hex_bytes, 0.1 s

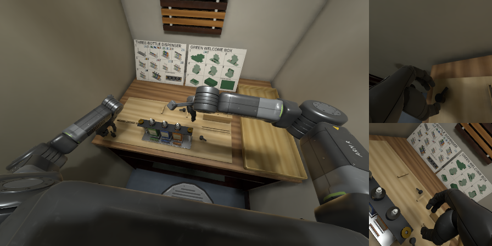R 35 456 363, 0 100 0, -14 0 99, 40, tips 14 19 124, 24 74 125, 6 74 125, -10 41 61, -21 40 55. L -439 626 370, 0 100 0, 93 0 36, 36, tips 16 -22 124, 24 -73 126, 7 -72 126, -10 -41 66, -22 -39 59. Base. Camera 689, 0 82 57, 100 0 0

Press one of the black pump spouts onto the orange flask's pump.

6F182B7797FE80183A9588008008008008008008008008008008098158047F880F7FF8047FE800800800A0D800800800800800800800800800800800800800800800800800800
